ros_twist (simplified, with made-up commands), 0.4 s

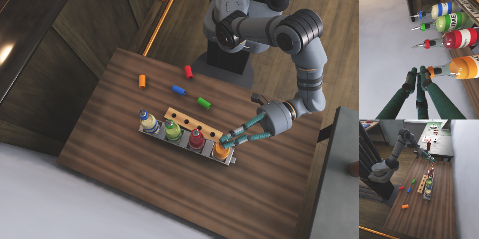R 610 154 253, 73 -68 0, -38 -40 -83, 12. Camera 784 140 984, -25 -19 -95, -38 92 -8

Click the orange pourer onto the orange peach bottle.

twist: {linear: {x: 0.001, y: 0.000, z: -0.012}, angular: {x: -0.01, y: -0.01, z: 0.00}}
gripper: {position: 0.028}
